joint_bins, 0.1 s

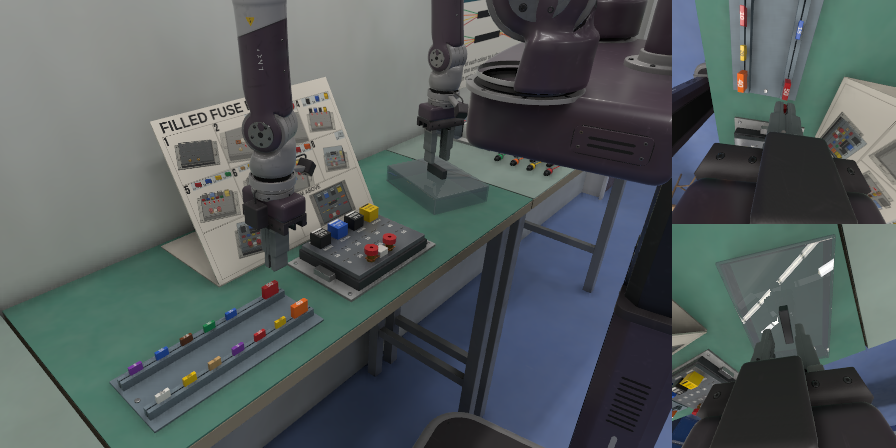R joints 16 59 18 111 -1 -8 14, 345 -269 91, -1 0 -100, -49 -87 0, 32. L joints 13 60 19 103 5 -2 63, 382 266 81, 1 1 -100, 99 -15 1, 4. Torso joints 879. Base. Camera -96 810 554, 48 -72 -49, -83 -56 1

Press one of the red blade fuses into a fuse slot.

128 126 134 124 128 129 128 86 114 131 124 136 127 121 142 1 129 128 128 128
